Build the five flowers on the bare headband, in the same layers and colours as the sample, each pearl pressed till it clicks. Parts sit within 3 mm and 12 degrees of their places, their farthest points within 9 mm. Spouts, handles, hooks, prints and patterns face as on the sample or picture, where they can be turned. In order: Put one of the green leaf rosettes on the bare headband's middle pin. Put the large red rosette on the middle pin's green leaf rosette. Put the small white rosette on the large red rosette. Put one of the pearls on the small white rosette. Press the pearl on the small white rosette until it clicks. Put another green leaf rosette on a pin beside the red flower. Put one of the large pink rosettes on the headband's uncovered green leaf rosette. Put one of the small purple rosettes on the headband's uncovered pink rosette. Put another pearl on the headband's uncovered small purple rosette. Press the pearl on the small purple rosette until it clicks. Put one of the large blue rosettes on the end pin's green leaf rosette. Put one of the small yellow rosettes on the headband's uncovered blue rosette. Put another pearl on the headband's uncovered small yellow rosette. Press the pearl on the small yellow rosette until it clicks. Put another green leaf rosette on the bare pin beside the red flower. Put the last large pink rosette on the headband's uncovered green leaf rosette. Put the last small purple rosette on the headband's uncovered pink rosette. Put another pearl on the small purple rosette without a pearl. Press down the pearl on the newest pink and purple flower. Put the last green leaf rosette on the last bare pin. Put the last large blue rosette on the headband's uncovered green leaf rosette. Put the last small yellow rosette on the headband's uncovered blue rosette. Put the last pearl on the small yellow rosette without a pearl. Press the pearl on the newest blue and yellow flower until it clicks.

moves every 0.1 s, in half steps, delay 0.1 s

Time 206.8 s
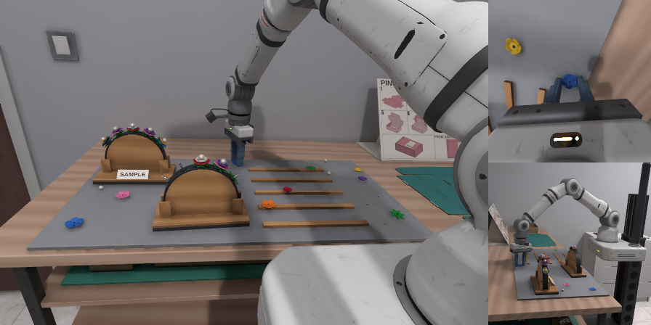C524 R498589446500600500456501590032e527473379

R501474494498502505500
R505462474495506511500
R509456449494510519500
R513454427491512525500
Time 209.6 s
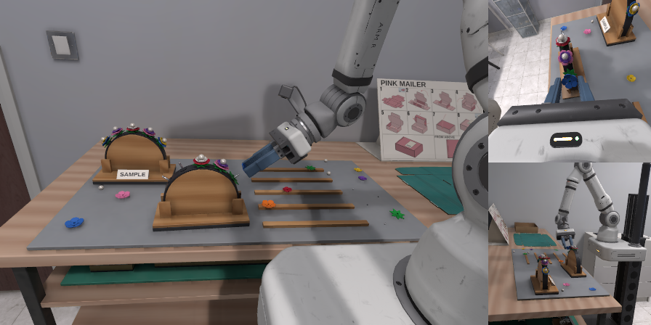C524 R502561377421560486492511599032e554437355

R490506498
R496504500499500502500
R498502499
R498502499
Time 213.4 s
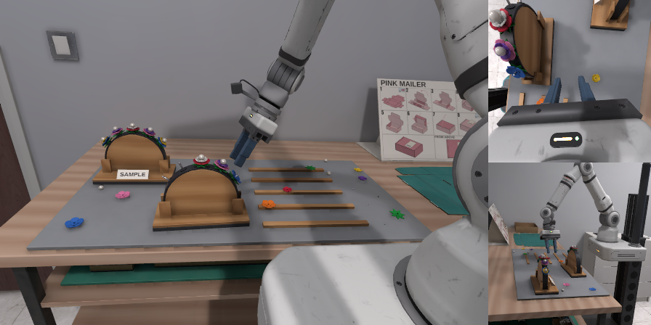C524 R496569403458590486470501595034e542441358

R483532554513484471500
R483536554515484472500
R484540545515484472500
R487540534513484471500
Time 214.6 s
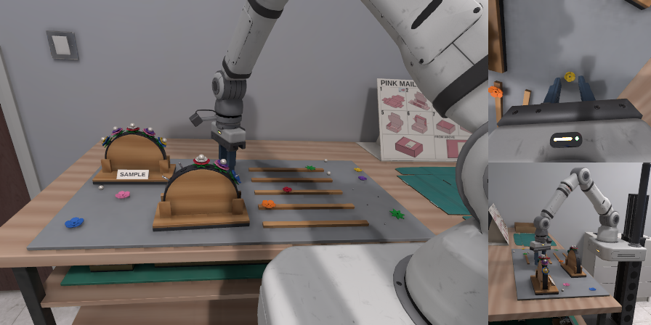C524 R491583419500600500448500585034e523456365

R500514500500498500500
R500520500
R500520500
R500516500
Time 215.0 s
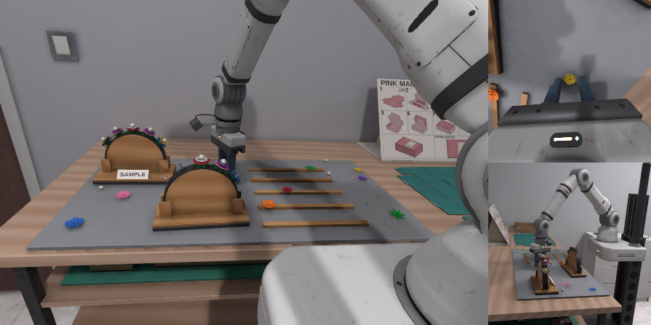C524 R491587419500600500447500585034e522458366

R500512500
hold
hold
hold
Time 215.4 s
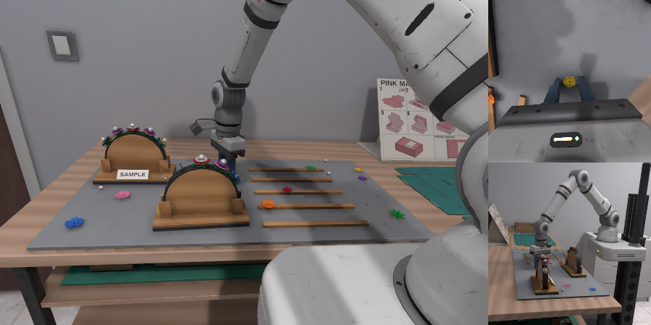C524 R491589419500600500447500585034e522460367

hold
R501500498500500500489
hold
hold
hold
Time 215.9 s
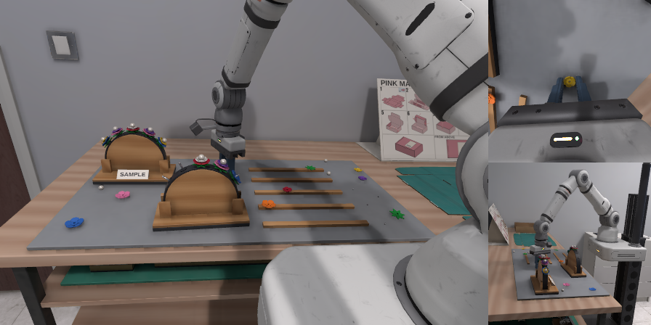C524 R491589419500600500447500585024e522459367

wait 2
R500486500499502502500
R501472498498502505500
R507462484494508513500
R516456465490514522500
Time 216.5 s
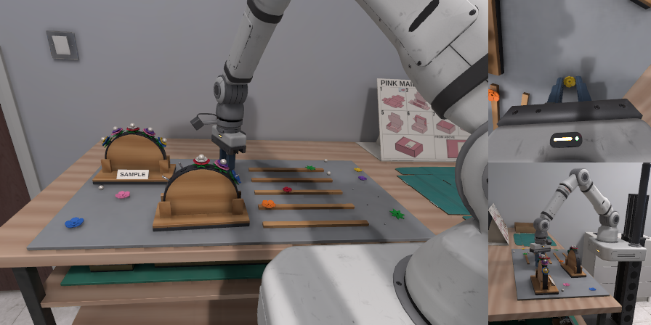C524 R491585419497600498449500586024e523457366

R523454453490516528500
R526454448490516528500
R525458445488516527500
R522462446488516527500
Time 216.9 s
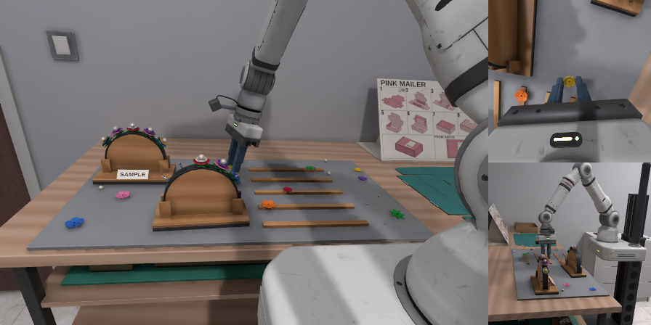C524 R496575409477597492460497592024e533447361

R522466446488516527500
R522466446487516529500
R521468448487516529500
R521468448488516527500
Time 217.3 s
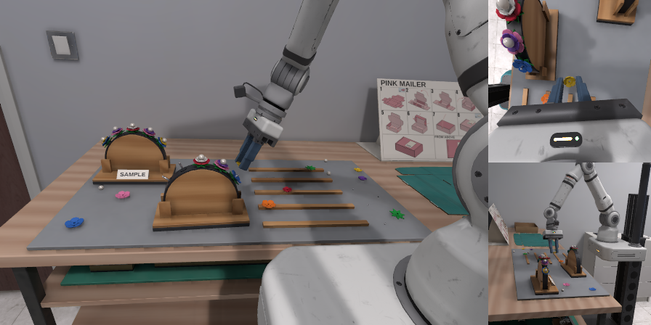C524 R501568397455589488472499596024e543439355

R521468444488516527500
R521470444487516529500
R517474446487516529500
R513478451488516527500
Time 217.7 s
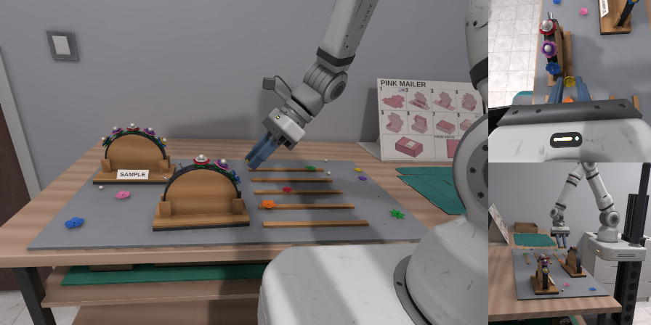C524 R505561385436576488484503599024e551434350

R506486461489514526500
R501494474489514524500
R495500487493508516500
R495502496
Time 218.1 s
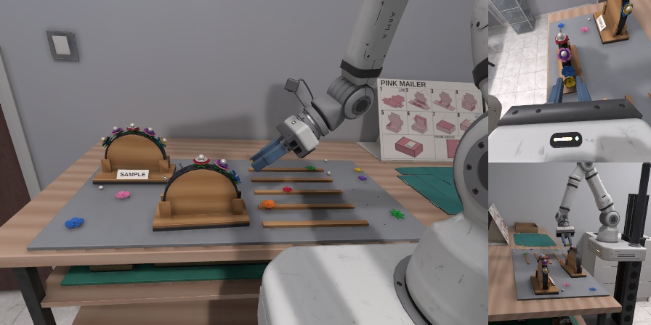C524 R506558377422562490494509599024e556434351

R496502498
hold
hold
R490508498
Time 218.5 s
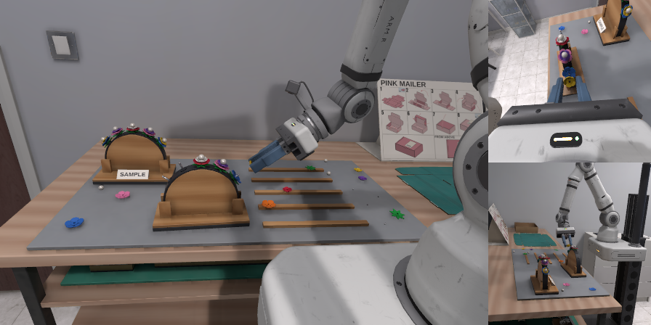C524 R506559377421561490494509599024e556435353

R480514495
R479514497498500499500
R484512497
R488510497499500502500
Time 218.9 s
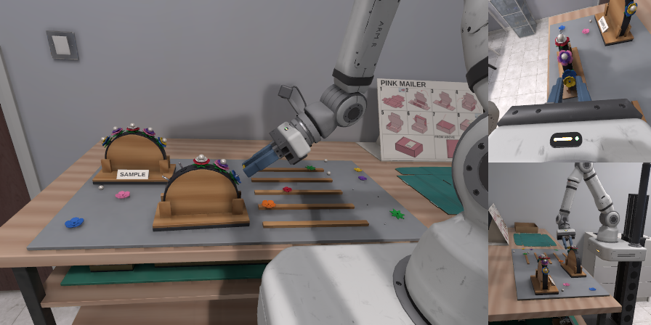C524 R502561377421561489494510599024e554437355

R492506499
R494502499
R496502500
hold
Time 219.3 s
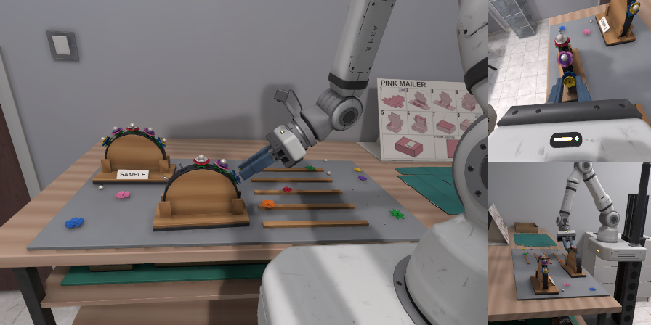C524 R500563376421560489494510599024e552438356

R498502499
hold
R496502498
hold
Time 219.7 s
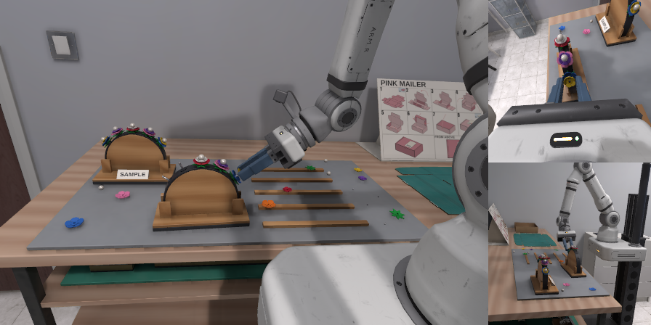C524 R500563376421560489494510599024e552438357

R497502501
hold
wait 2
R498500499
R496502498
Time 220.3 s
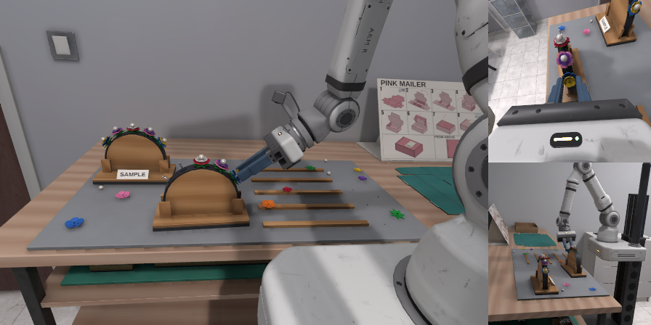C524 R499563376421560489494510599024e551439357

R496504498
R496502498
hold
R500500500
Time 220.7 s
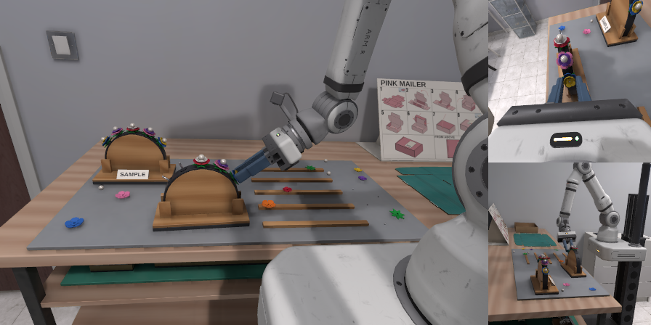C524 R498564376421560489494510599024e550439357

hold
hold
hold
R500500500500500500505
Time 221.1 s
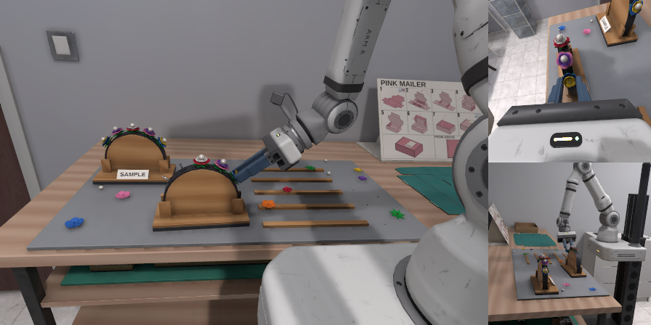C524 R499564376421560489494510599024e550439357

hold
hold
hold
hold
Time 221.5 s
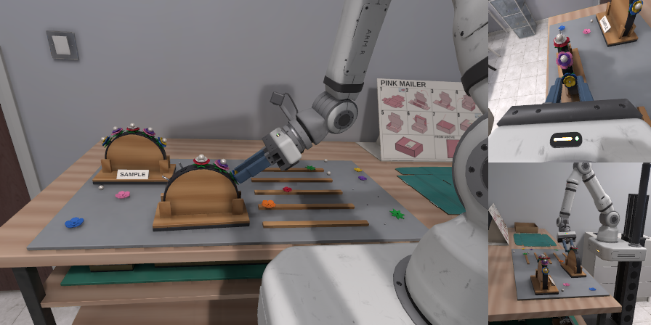C524 R499564376421560489494510599029e550439358

hold
R511490500501500498492
R525484507500500496500
R545488522499504488500
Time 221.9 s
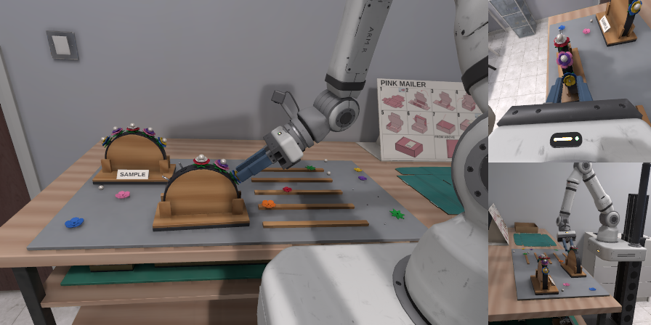C524 R500563376422561489494510599023e551438357

R561498540499508482500
R572508554499508478500
R577514563498510475500
R577518567499512473500
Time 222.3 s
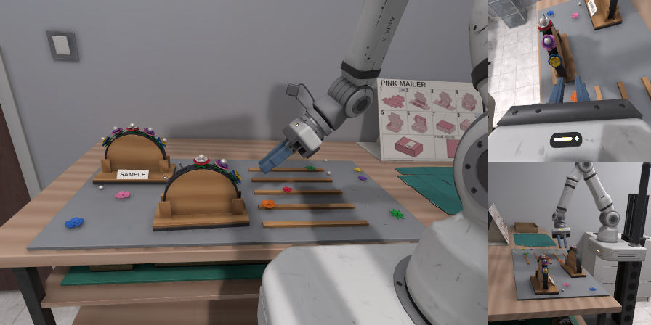C524 R514563386430571492501511599021e557436354

R579522568498512471500
R579522568498512471500
R576522569499512469500
R576524569498512466500
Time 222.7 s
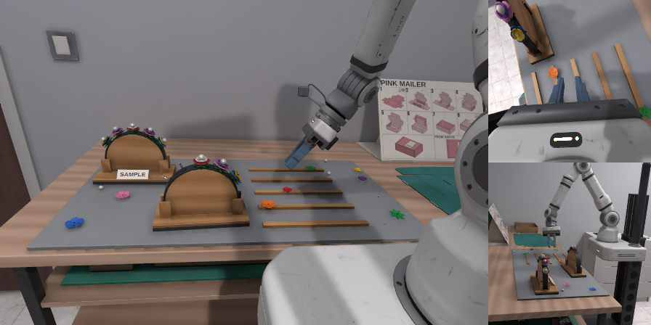C524 R531568401446584497512512599021e563437356

R576526569498514466500
R576528569499514469500
R577528567499512469500
R575528567499512469500
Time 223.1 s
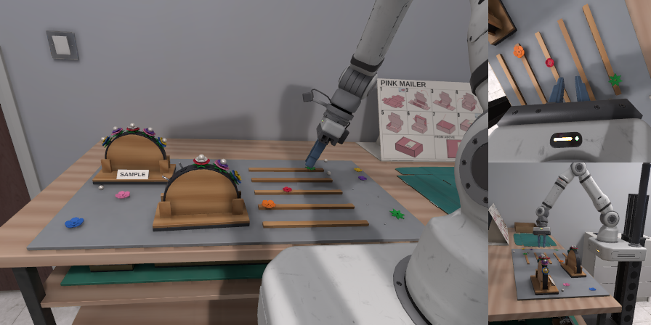C524 R548573416467595499524509597021e565441361

R573530568498512471500
R568532563499512473500
R559530555499510473500
R540526538498508475500
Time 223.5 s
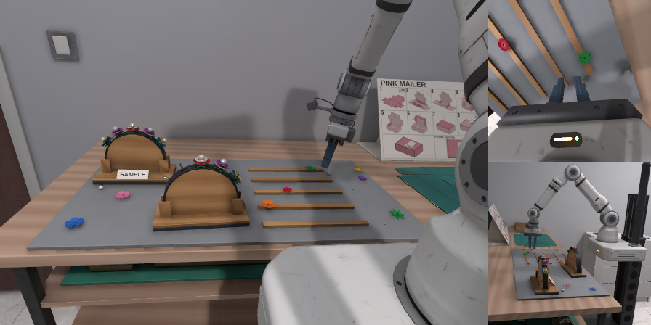C524 R564580430488599500534504594021e567449370

R522522523498508479500
R511512509
R504504502502502496500
R501500498501500498500
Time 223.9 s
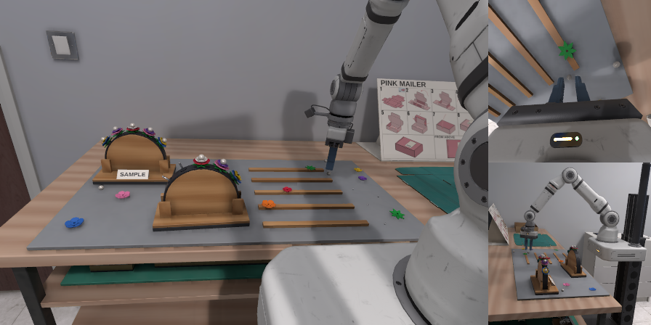C524 R568583435499600499538501592021e566454374

hold
hold
R498506499
R498514499
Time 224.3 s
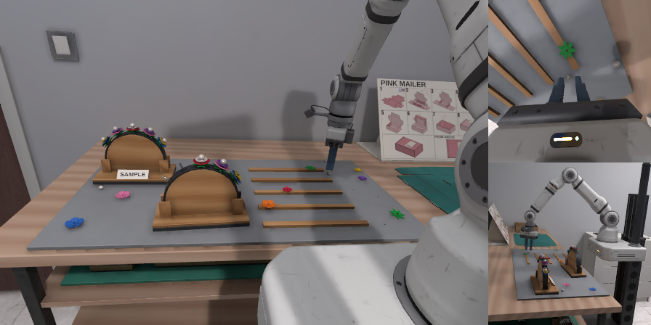C524 R568583435500600500538500593021e566454374

R498518499
R501520498
R501516498
R500512500
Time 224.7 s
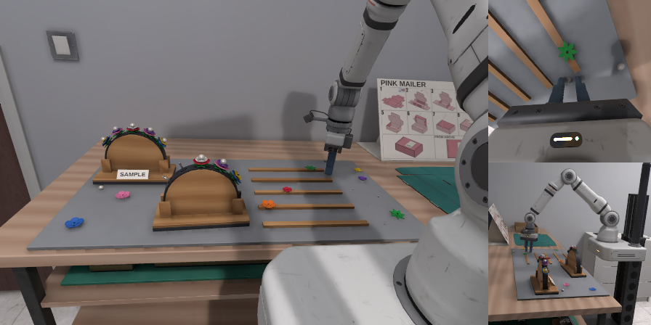C524 R568588434500600499538501593021e566456376

hold
hold
hold
hold
R500500500500500500488
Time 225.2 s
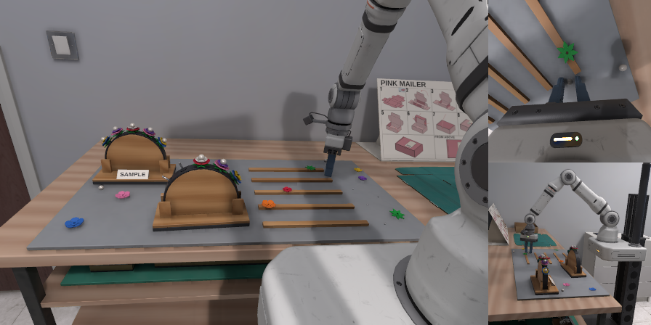C524 R568589434500600499538501593021e566457377

hold
hold
hold
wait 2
R501486498499500502500
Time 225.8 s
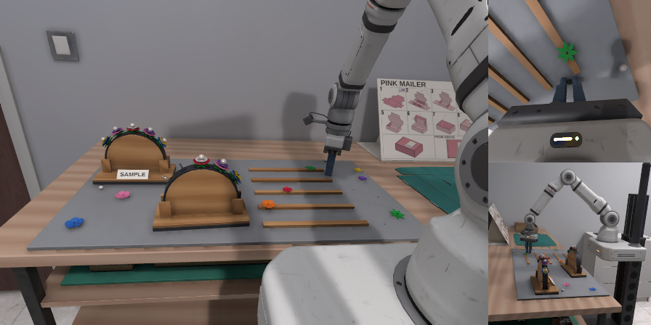C524 R568589435500600499538501593011e566457377

R495472496500498504500
R480462480501496512500
R461460460501492518500
R446458445501490522500
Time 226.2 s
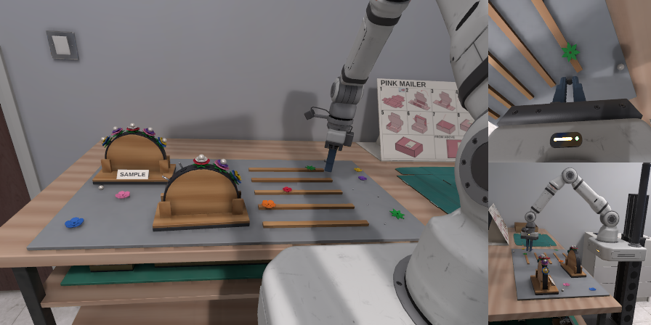C524 R566584433496600500537502593011e566453374

R436460436502490525500
R431462434500490529500
R429464433500488530500
R427466432501486531500
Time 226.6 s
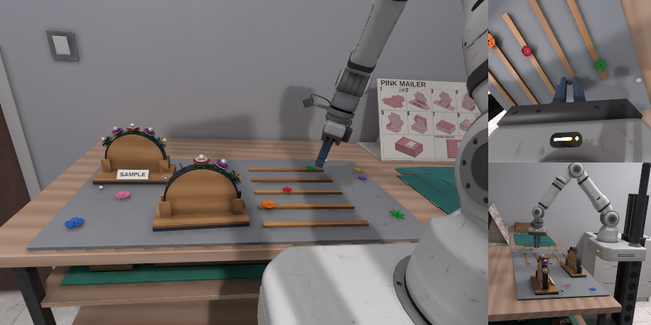C524 R553575420478597500529507596011e565443364

R427468432501486531500
R428468431501488533500
R428470431500488535500
R425470432501486533500
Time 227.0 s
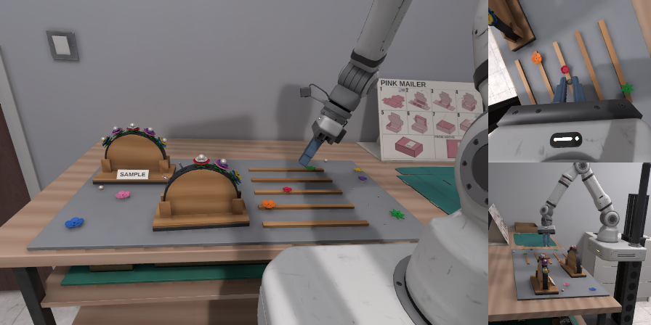C524 R538568405456590498517511598011e563437356

R425470432501486533500
R425472432501486531500
R426474434501488531500
R431478438500488529500
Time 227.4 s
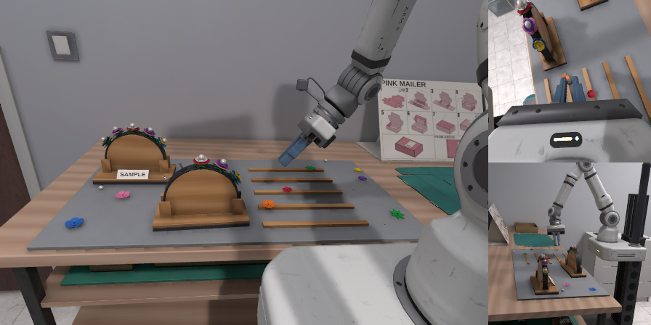C524 R522562390436577493505513599011e561434351

R439484446501490527500
R454492462500492524500
R469498477500492520500
R483502490501494513500
